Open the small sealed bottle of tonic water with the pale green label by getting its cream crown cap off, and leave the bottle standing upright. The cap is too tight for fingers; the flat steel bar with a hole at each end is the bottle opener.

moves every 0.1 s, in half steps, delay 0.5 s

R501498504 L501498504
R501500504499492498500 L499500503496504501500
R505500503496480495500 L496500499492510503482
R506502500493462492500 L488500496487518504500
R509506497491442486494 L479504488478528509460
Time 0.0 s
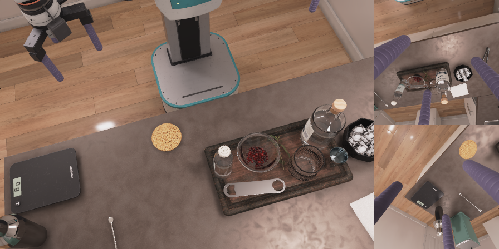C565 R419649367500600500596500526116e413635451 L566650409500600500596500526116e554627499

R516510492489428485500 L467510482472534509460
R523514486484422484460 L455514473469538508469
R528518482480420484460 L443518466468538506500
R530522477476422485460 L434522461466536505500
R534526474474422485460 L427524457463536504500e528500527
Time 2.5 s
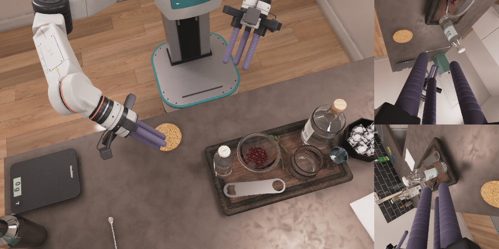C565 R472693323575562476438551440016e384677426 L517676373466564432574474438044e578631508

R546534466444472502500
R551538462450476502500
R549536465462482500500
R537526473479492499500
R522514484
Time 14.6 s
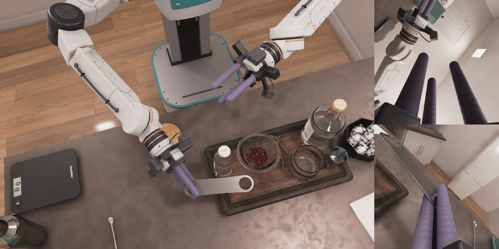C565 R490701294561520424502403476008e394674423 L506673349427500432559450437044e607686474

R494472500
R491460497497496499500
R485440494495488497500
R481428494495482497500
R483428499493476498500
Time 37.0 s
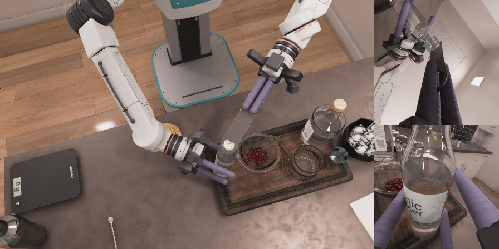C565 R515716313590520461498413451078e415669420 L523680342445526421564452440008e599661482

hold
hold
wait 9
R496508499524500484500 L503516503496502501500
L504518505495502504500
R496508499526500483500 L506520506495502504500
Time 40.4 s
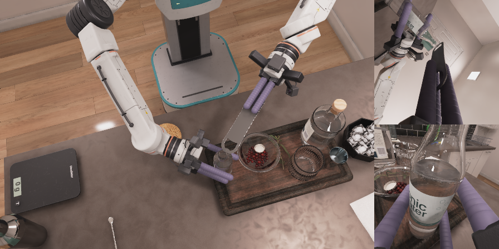C565 R515717313591517463492418443072e414671419 L524681343444519420566451443009e604666483

hold
hold
hold
L501502502
L501494502
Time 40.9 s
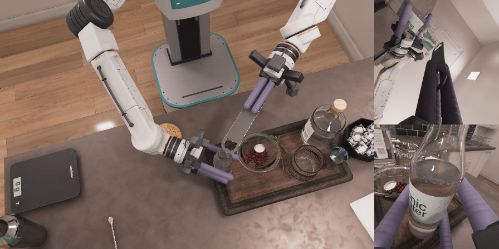C565 R515717313591517463492418443072e414671419 L524681343444519420566451443009e604666483

R500502506502500499500 L499484503
R503502508498500501500 L499476503
R503502508495500504500 L499474504500502500500
R503500509491500505500 L499476504496502501500
R503500508491500505500 L499484503495504504500
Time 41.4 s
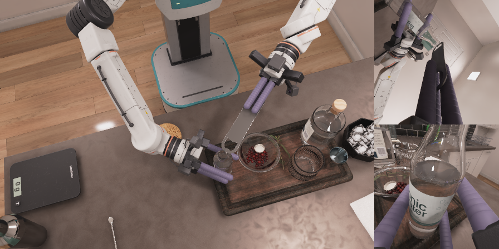C565 R515717313591517463492419442072e414671419 L524681343444520420565452442009e603665483

R502498506494498502521 L493486504495506504500
L491488503497506503500
R501498502500500500500 L488488502497504503500
R499496504 L486490502495504504500
L484490501495506504500
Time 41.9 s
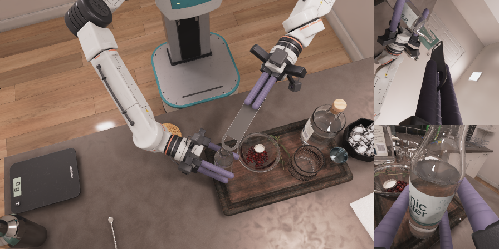C565 R515717314590517461494415448072e413670420 L524675343442520421564452441008e603665483

L483490499495506504500
L480492498495504504500
R499496503 L479492499497504503500
R497494503 L476492497497506503500
R484490508 L474494498495506504500
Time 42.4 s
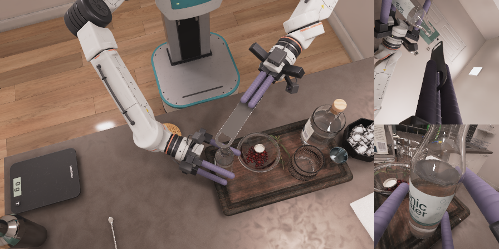C565 R515717314591518461495414449093e413670420 L521673343438516423563451439008e604670480

R470490512 L476494497495504504500
R452484520 L474494498495504504500
R438480529498500501500e459480522 L472496497497506503500
R432474531490496501500e455484523 L472498497497506503500
R434466528482492502500e452492520 L474498498495504504500
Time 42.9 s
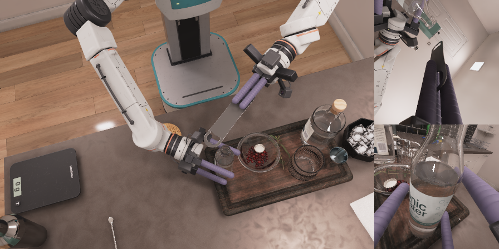C565 R514716314591517461495414449093e412669421 L515672341433511426561451438008e603675475

R430454523477490501500e452494520 L474496498495504504500
R429440521475488500468 L472498499496506506500
R432432518475488502500 L473500501495506504500
R435428515475490502460 L475500502497504503500
R439424514475490500460 L476500504497504503500
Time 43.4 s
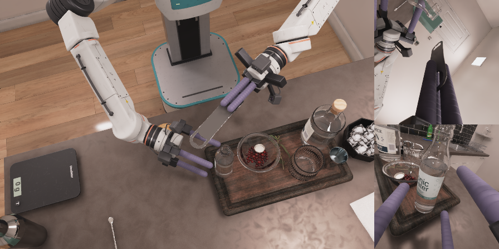C565 R497710321591515462496411455093e398664428 L507671339430507429560451437008e600680470

R442420511475492500466 L477500506497504503500
R452422507473492501500 L478502505497504503500
R464428506472490499500 L483502506
R482446504479492499500 L487504504
R498464501485496499500 L489502506
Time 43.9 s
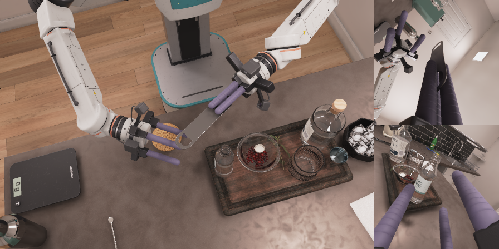C565 R478692325595507469500403478052e385662435 L500672339426502432558450435008e598686465

R504480501
hold
R502496506
hold
hold
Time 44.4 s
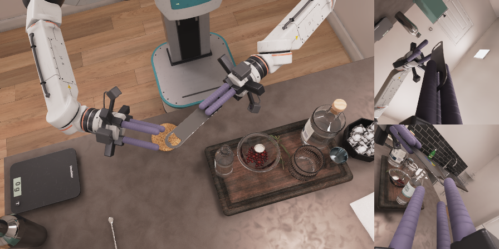C565 R470676325597501474500400499040e382662436 L495673339425501434557450435008e596688463

hold
R503498503
R505498503 L503496503
Re513498494
hold
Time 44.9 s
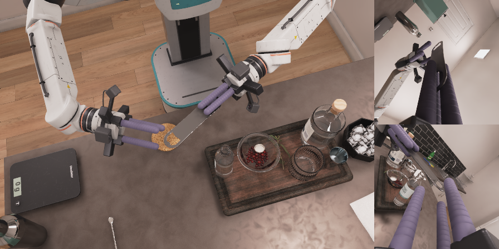C565 R470675325597500474500400500040e382662437 L494673339425501434557450435008e596688463

R502496506
hold
R506498500
R516498499500498500500
R530498496
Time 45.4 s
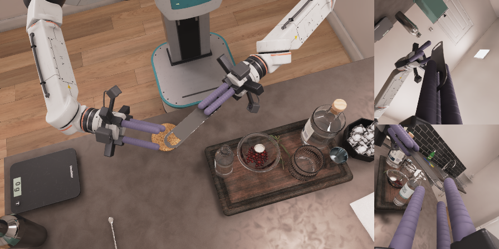C565 R470675325597500474500400500040e383662436 L495673339425501434557450435008e596688463

R540496493498498501500
R546496491
R544498492
R536498494500500500484
R523496499
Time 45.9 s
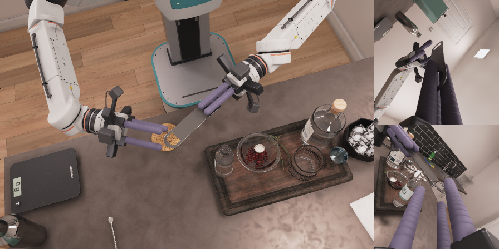C565 R475675324597500475500400500040e385662435 L495673339425501434557450435008e596688463

R513496500
R505496503
hold
hold
R501498504500500500476
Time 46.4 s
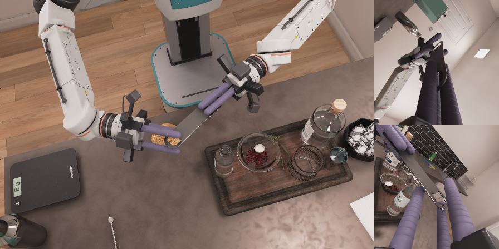C565 R484675321597500476500400500037e392663431 L495673339425501434557450435008e596688463

hold
hold
R501496504
hold
hold
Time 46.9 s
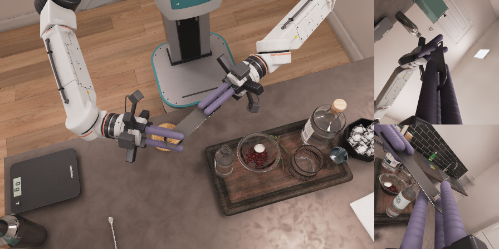C565 R484675321597500476500400500008e392663431 L495673339425501434557450435008e596688463

hold
hold
hold
hold
L501498504500500500528
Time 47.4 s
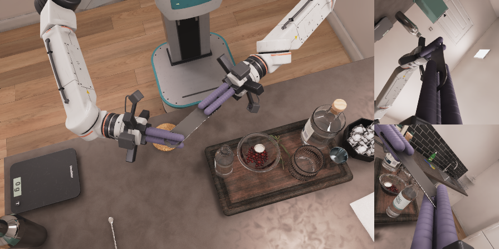C565 R484675321597500476500400500008e392663431 L495673339425500434557450435008e596688463

hold
hold
hold
hold
hold
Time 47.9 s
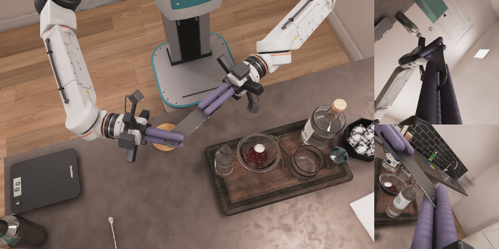C565 R484675321597500476500400500008e392663431 L495673339425500434557450435008e596688463

L508498510
L521498520
R501496502 L538496532
R501496497500502500500 L550496544
R500496481503508501500 L545496542
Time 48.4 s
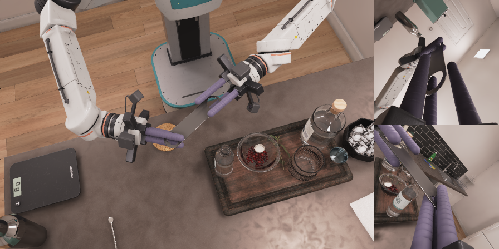C565 R484675321597500476500400500008e392663431 L495673339425501434557450435036e596688463

R497496453508518504500 L528496527
R494500432510526505500 L511500513499500498500
R495506426511532507500 L506502506502500493500
R500514435511534507500 L506502506503498484500
R505520450512536504500e542482499 L511502509502496474500
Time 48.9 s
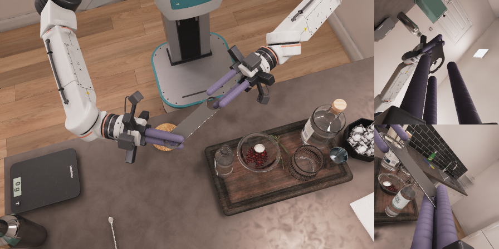C565 R484674319596501474501400499008e393663430 L504673348426500433558450435036e605688471

R508532461512536504500 L518506511504496467500
R513546470510536505500 L522510510505494465500
R517556482510532505500 L523512505504496467505
R516562491508528504500 L522514503505498471500
R516562497506524504500 L520516502506498473509
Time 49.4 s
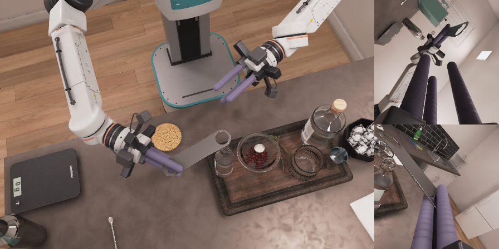C565 R484679299583511446504401487008e403660429 L508674350428513432551443435036e606680476

R511550501505516503500 L514510504504498480500
R506528504503508501500 L508506504502498487500
R506520506502504499500e482530485 L505504503501500491500
R508518506e480536484 L507504502502500493500
R506518504500502500500e480538484 L507504502502500493500
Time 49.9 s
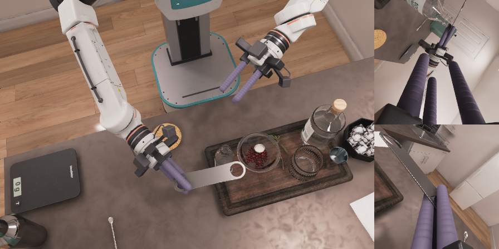C565 R488693295566518428504402479008e404659429 L513678350435533431537434434045e601665481

R511524509e474552479 L505504503502500493500
R512522511502500499500e467570477 L506504504500500494500
R504518507500502500500e465578478 L506504504500500494500
R499514504497504499500e477562482 L507504502502500493500
R503518508497504499500e482560483 L508502504501500491500
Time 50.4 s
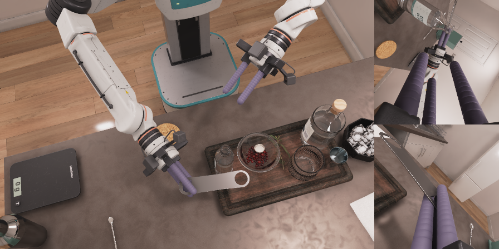C565 R490701295562520425503403477008e398667425 L515680350440541432530432433045e599661482

R506540506e482580478 L514508504501500485500
R513560506 L517518501506500479500
R515568508498502501500 L521524499506500475500
R518576511 L527528499507502470500
R516576511499500498500 L530530501508504468500
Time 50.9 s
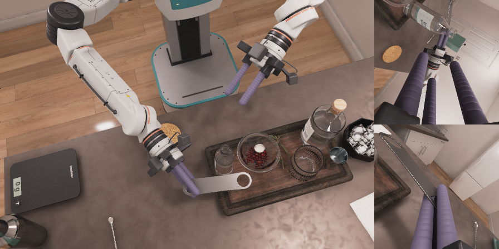C565 R491707296561521424503403476008e390682421 L517682351443546432525431432045e598660482

R511560509 L531534498510504467500
R504540505 L530536496510504467500
R501522504 L530536494512506467500e464502468
R501512504 L528534495512506467500e463506464
L525536494512506467500
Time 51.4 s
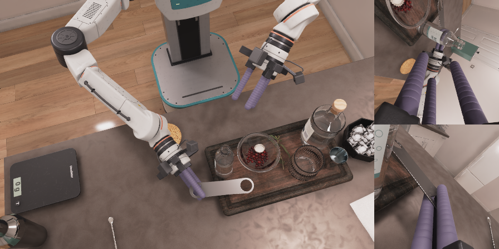C565 R495728298560521423502403476008e387705417 L524690350456565437505432427045e592656481

L525538492512508467500
L522538489515508468500
L519538487515508470500
L516538484514508472500
L513538483513506475500
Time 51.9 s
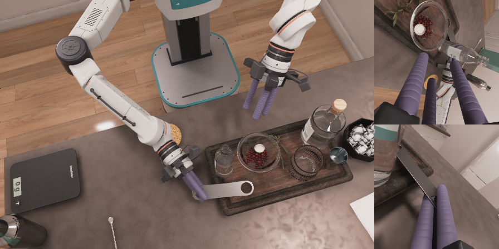C565 R496733298560520423502403476008e387711417 L532701347476582448480444420045e583655474

L508536480510504484500
L503528482504502492500
L501514491
hold
R501496504
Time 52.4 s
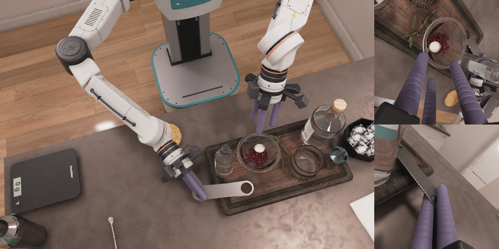C565 R496733298560521423502403476008e387711417 L536711343495592461462462416045e568659463

L504498505
L503500503
hold
R501498504500500500510
R501498504499500503505 L499500498
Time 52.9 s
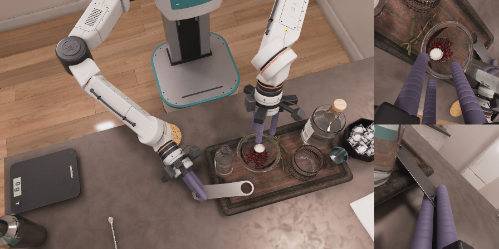C565 R496733298561521423502403476008e387711417 L536715340497593462460465416045e565662459

R501500504497500505518 L496504489
R503504501496500508500 L492514477502500499500
R501506502493500511523 L489522468503500497500
R501506502493498511500 L492526471
R501506502495498510500 L496534480502500499500
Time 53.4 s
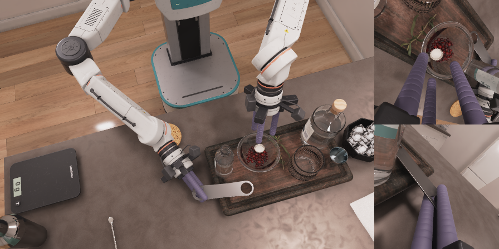C565 R496733298560521423504403476017e387711417 L536715339497593462460464416045e565663459

R503502501496500508500 L502536487
R503500503497500503500 L504532492
R497498503 L503520497
R486496502 L502512499
R469496502 L501506502
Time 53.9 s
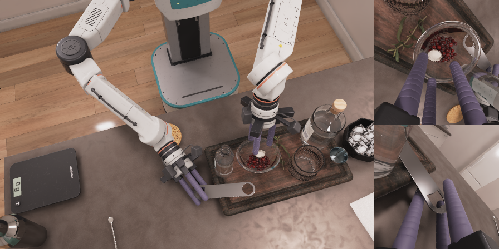C565 R495735298559522422512403481036e388710417 L534721332498594465459467415045e555672451

R451498499 L501500504497500499486
R442496498 L501500504
R444494497 L501500502500500500500
R460486499
R474476498
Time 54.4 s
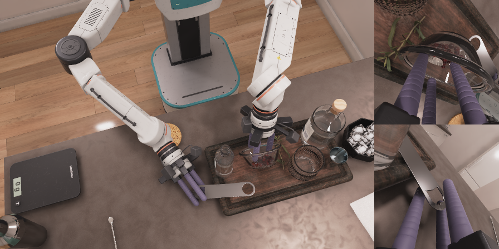C565 R492735298559522422513402483036e386710418 L534727330498594465460467415045e554675450

R485472501
R490476501
R496484501 L502494506
L502490506
L502482506
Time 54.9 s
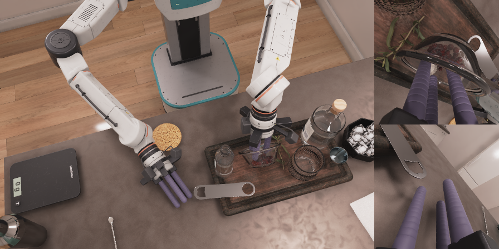C565 R479733296559522422513402483036e379704421 L534727330499593464459467415031e554675450

R501498504 L500472506
L501462510
L502454514
R501498504 L504458513
L504468511
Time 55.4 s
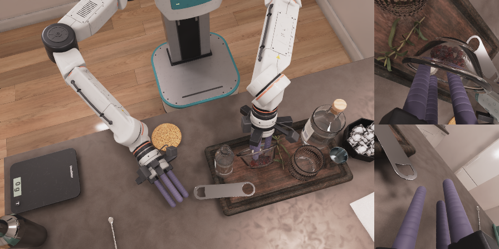C565 R478730296559522422513402482036e379701422 L534725330499593464459467415031e554675450

L503480509
hold
hold
hold
hold
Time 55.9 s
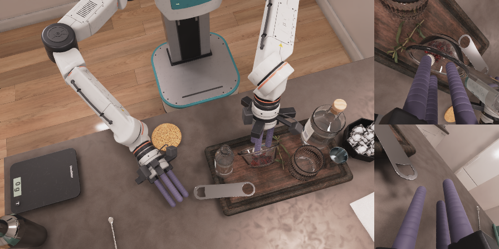C565 R477730296559522422513402482036e379701422 L534715332499593464459467415031e552672451

hold
L500500506
hold
hold
hold
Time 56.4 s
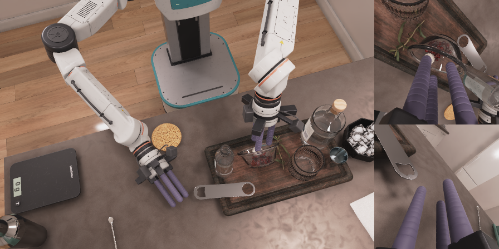C565 R477730296559522422513402482036e379701422 L534714332499593464459467415031e552671451

hold
hold
R506498504 L502494514495506497500
R513498506 L504492524492512494500e548470524
R522496510 L506488530487518492500e554464531
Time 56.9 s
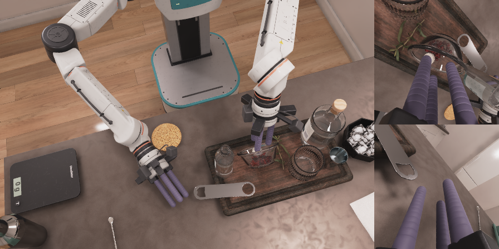C565 R477730296559522422513402482036e379701422 L534714332499593464459467415031e552671451

R527494510 L503490528484522490500e552466536
R532498508 L502492527484524489500e547472535
R540498506 L501492523483526487506e544478530
R544498505 L504494520482526485500
R544498505 L506496517482524485512
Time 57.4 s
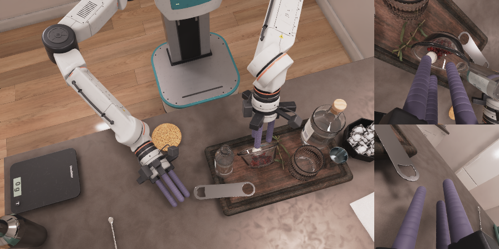C565 R480730297559522422513402482036e379702422 L535713336500591459451464421031e562664457

R544498506e532512483 L506496517482524483500
R537498505e527514487 L507498515482524483500
R523492505e518504492 L509498514482524483500
R499486504e506490498 L509498514481522481500
R477470506e490476508 L507500515480522479500
